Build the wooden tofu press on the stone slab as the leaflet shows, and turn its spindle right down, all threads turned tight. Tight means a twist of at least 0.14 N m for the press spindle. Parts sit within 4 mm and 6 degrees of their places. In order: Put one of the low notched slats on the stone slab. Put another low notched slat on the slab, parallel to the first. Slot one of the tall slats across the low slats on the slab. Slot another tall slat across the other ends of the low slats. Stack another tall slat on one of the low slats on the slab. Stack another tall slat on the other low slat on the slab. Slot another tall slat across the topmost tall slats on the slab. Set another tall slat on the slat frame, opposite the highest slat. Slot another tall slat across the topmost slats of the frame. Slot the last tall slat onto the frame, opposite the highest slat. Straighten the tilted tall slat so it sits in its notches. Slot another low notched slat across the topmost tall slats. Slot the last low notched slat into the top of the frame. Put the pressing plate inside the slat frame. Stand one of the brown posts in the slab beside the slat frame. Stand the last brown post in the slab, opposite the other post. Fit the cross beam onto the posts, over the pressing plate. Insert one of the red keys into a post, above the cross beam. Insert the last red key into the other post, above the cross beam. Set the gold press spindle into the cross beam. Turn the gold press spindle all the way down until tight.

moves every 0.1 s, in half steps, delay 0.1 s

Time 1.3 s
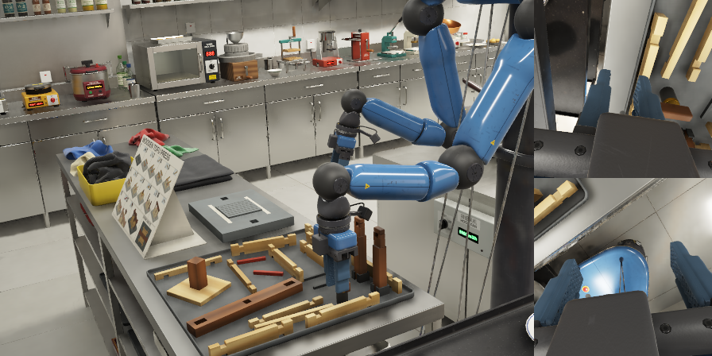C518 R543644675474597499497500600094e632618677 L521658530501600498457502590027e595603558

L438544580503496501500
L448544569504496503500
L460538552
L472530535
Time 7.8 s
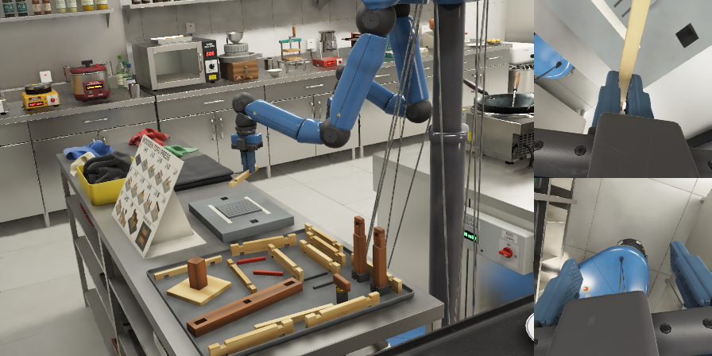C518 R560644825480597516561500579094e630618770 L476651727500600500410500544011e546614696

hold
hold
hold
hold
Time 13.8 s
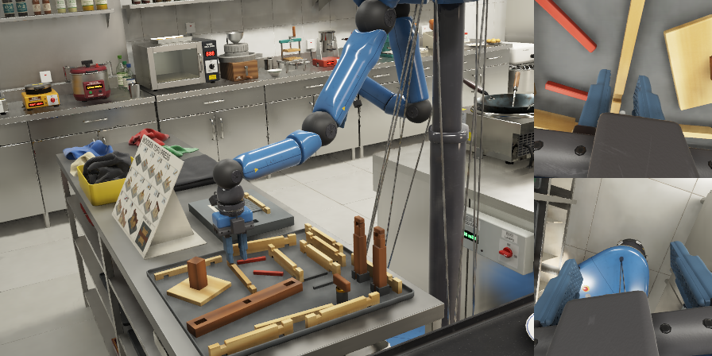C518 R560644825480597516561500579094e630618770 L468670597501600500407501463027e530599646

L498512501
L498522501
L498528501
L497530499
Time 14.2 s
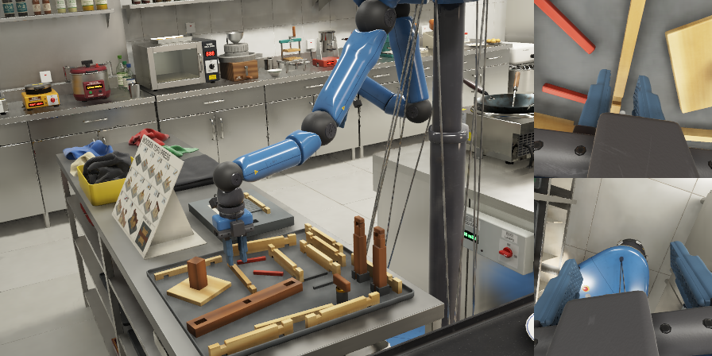C518 R560644825480597516561500579094e630618770 L468673597501600500407500462027e529598645

L500526500
L501520502501500502473
L500510500
hold
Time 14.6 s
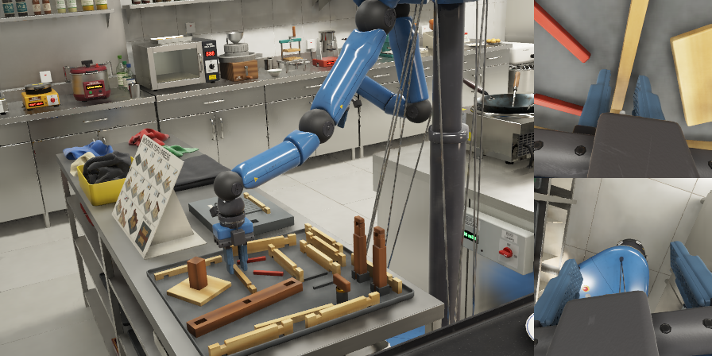C518 R560644825480597516561500579094e630618770 L467679597500600500407500462027e527596644

hold
hold
hold
L501498502
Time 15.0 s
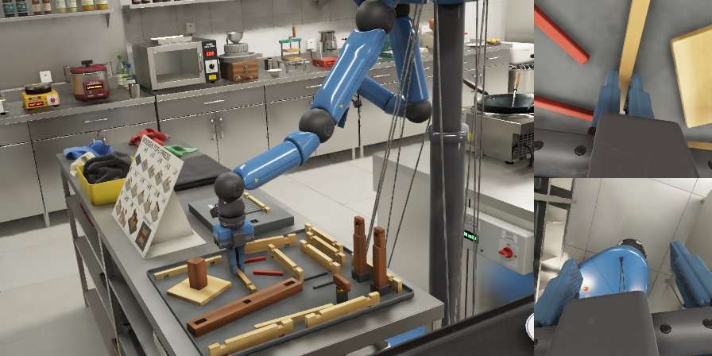C518 R560644825480597516561500579094e630618770 L467678597500600500407500462011e528596644

L501486502
L501472506
L499462521
L499462540499498503500
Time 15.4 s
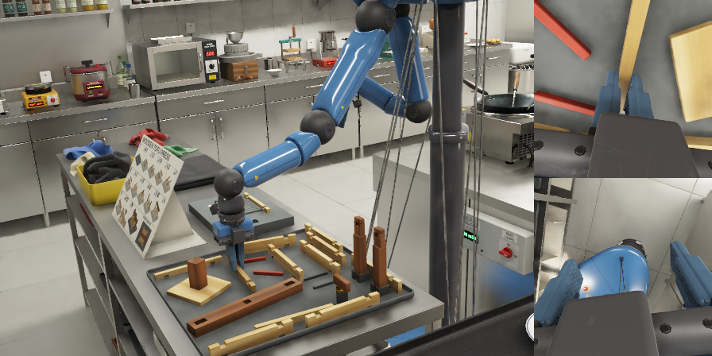C518 R560644825480597516561500579094e630618770 L467674598500600500407500462011e530599647

L498464567
L498468589501498502500
L496474608502498504500
L494482620502498504500
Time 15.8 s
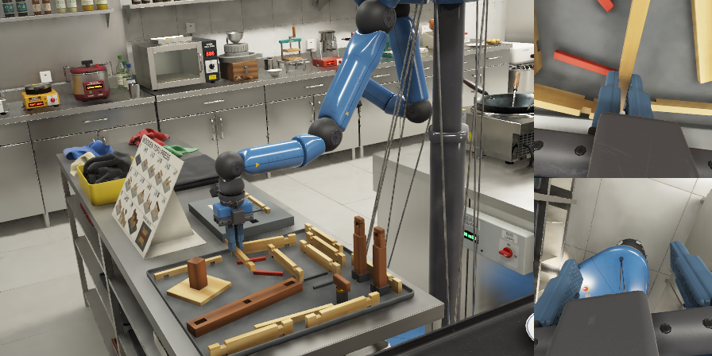C518 R560644825480597516561500579094e630618770 L467667614497600500408497461011e537608659

L491488626501498502500
L489490627501498502500
L484492625501498502500
L479496625
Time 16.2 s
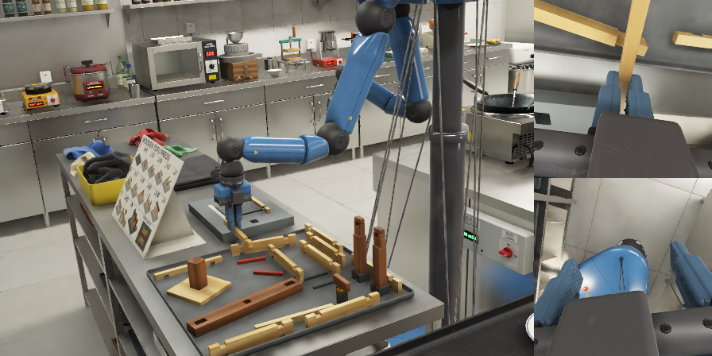C518 R560644825480597516561500579094e630618770 L465664642495600499409495460011e542613671

L476498624502498499500
L472498624501498497500
L467498622
L462500617501500497500
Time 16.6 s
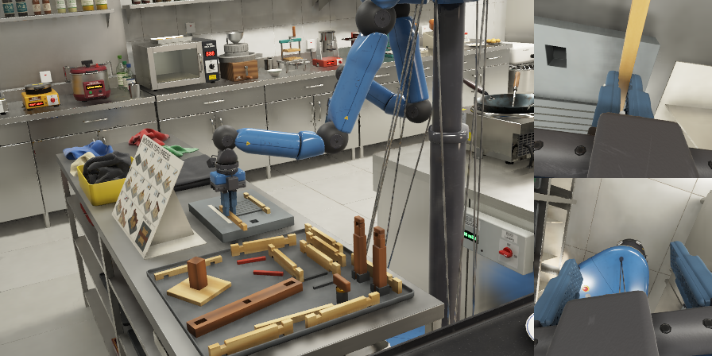C518 R560644825480597516561500579094e630618770 L459663669496600499409496459011e539613680

L460500607502500495500
L461500596
L469506576501500497500
L477514555
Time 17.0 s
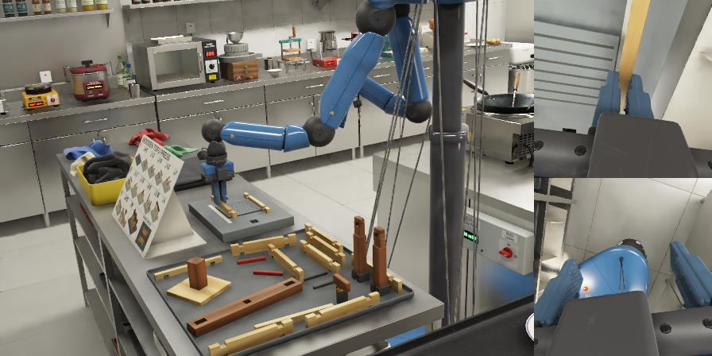C518 R560644825480597516561500579094e630618770 L450664692500600500409499458011e530608687

L486518531
L493520514
L498514505
L500504500
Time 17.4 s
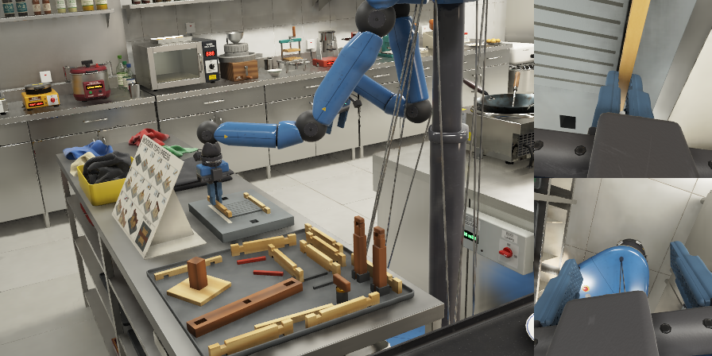C518 R560644825480597516561500579094e630618770 L448668698500600500409500458011e527606689

hold
hold
L500502500
L500506500502498499500
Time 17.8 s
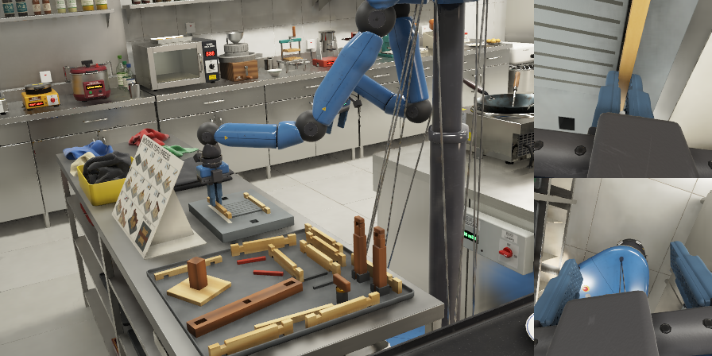C518 R560644825480597516561500579094e630618770 L448668698500600500409500458011e527606689

L500512500
L500514500500500500500
L500514500
L501510502
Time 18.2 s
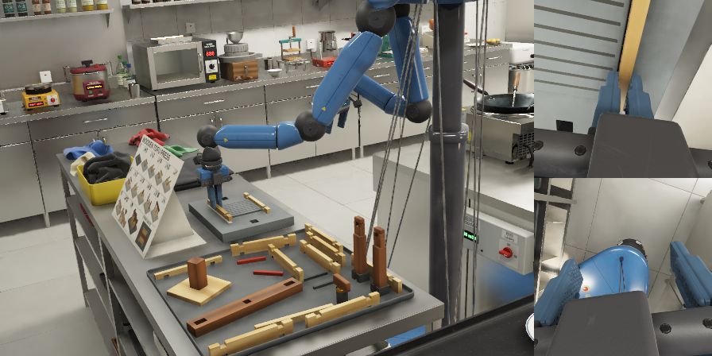C518 R560644825480597516561500579094e630618770 L448671698500600500409500458011e527606688

hold
L502502499
hold
hold
L500502500500500500516
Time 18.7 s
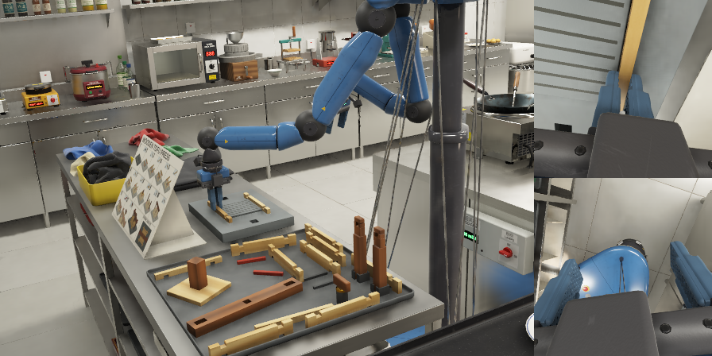C518 R560644825480597516561500579094e630618770 L448671698500600500409500458011e527606689

hold
hold
hold
hold
hold
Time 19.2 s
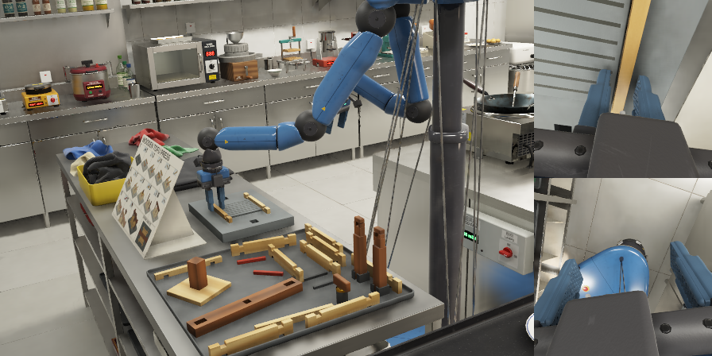C518 R560644825480597516561500579094e630618770 L448672698500600500409500458027e527606689

L503494496
L505484491
L510478475
L520476458
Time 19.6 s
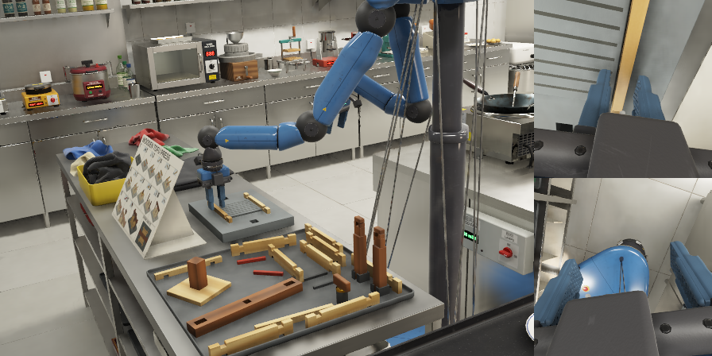C518 R560644825480597516561500579094e630618770 L449669695500600500409500458027e528607687

L532480436
L541488414
L549492402
L555494397499502498500
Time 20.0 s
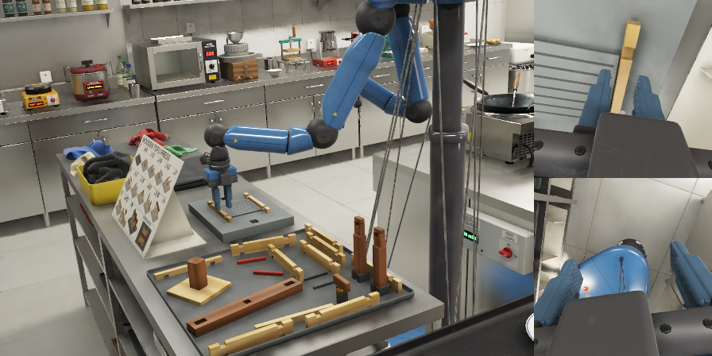C518 R560644825480597516561500579094e630618770 L457666678500600501409500458027e537612681

L558498393
L556500394
L559500395
L559500395
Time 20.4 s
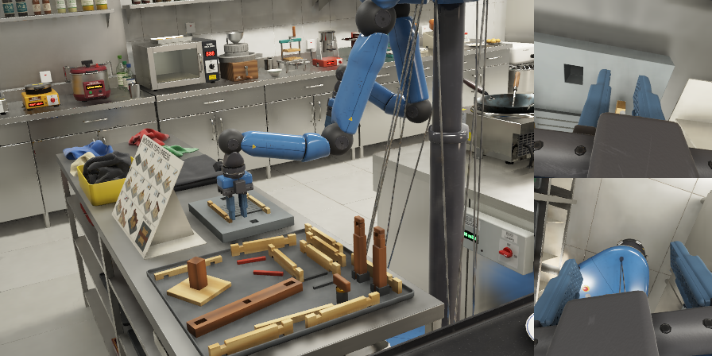C518 R560644825480597516561500579094e630618770 L470665654500600501409500459027e547616675

L559502395497502499500
L559502395
L559500395
L557500396
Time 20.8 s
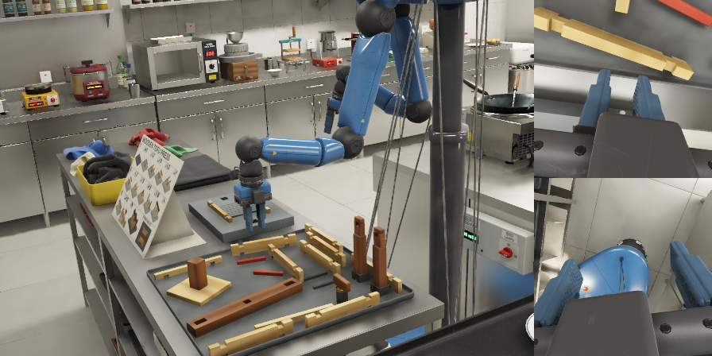C518 R560644825480597516561500579094e630618770 L484666631500600500409500460027e553617670

L554502404500502500500
L548500413
L538500429
L527500450
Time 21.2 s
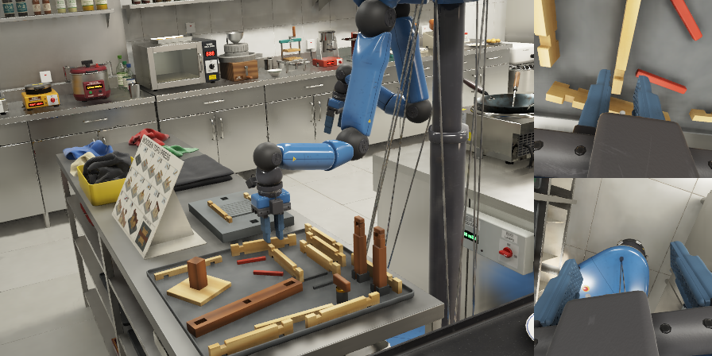C518 R560644825480597516561500579094e630618770 L494666612500600501408500460027e555616664

L517500470
L507498486
hold
hold
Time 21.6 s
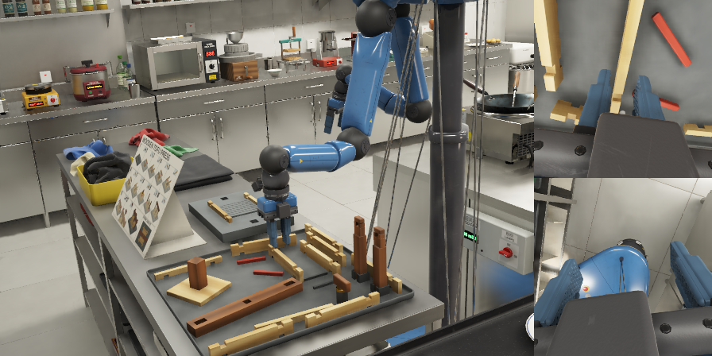C518 R560644825480597516561500579094e630618770 L497666608500600500408500460027e555616662

hold
hold
L500510500
L501520502
L501526502
